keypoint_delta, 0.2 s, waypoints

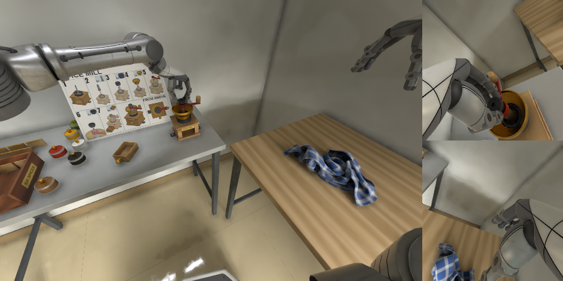R 416 138 388, 0 100 0, -18 0 98, 104, tips 9 -10 133, 25 112 135, 7 113 135, -11 113 131. L -127 315 600, -1 100 0, -79 0 -61, 20, tips 16 -32 134, 26 -68 135, 6 -68 134, -11 -46 61. Base. Camera 491, 0 68 74, 100 0 0

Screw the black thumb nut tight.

R500500500500500500500501500t500500500i500500500r500500500 L499500501509501515495500484t501490497i499505498m500504498r500501500 B500500500
